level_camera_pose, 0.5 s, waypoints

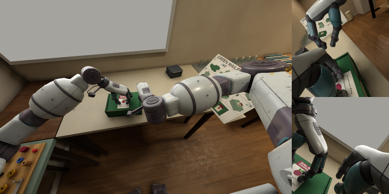R -26 458 395, -9 89 45, -17 -46 87, 11, tips 21 42 153, 30 74 154, 6 74 154. L -153 520 394, 0 100 0, -98 0 -20, 30, tips 22 -33 153, 30 -83 155, 6 -83 154. Base. Head -10 50. Camera 619, 0 77 64, 100 0 0
R494614349491589545483454587011t500500500i500500500m500500500 L462630349500600500402500480030t500500500i500500500m500500500 B500500500 E500500

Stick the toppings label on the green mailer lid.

R493615349491589545483455588012 L462629344500600500402500480030m500500501
